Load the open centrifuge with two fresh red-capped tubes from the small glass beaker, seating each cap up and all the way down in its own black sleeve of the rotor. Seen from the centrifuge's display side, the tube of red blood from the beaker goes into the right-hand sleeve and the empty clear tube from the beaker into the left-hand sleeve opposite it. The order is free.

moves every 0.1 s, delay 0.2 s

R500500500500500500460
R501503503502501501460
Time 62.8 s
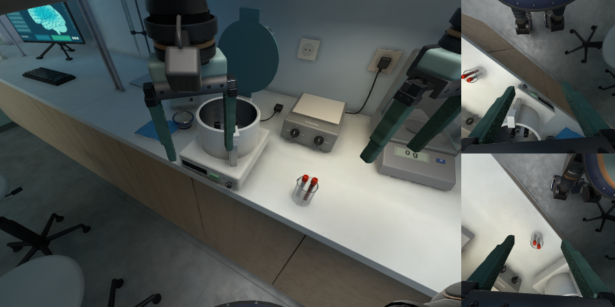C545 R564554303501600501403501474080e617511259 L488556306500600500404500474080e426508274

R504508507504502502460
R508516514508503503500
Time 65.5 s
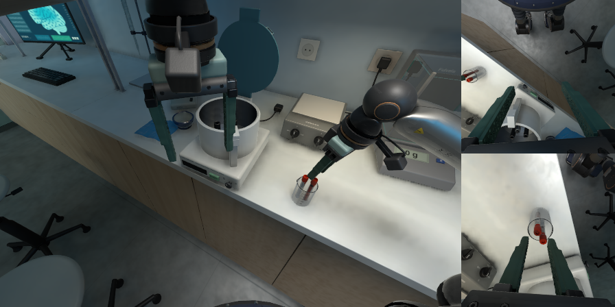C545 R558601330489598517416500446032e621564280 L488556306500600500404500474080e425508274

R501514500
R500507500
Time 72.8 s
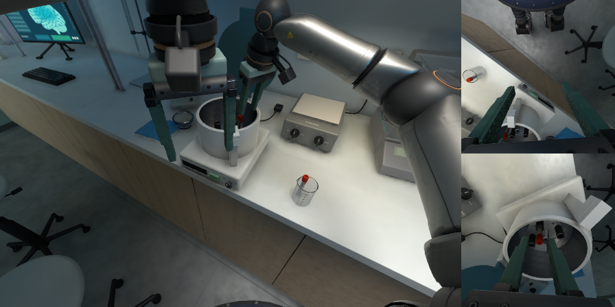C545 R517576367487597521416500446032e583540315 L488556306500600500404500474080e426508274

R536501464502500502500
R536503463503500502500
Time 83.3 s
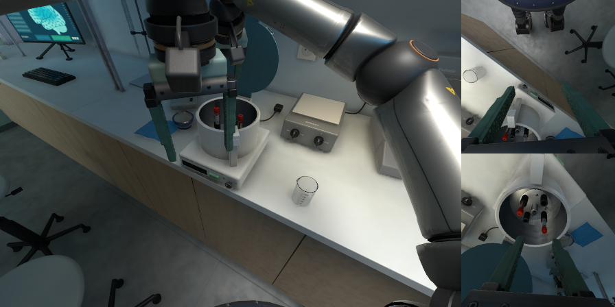C545 R497559372495593537401500487048e558529317 L489556306500600500404500474080e426508274

done
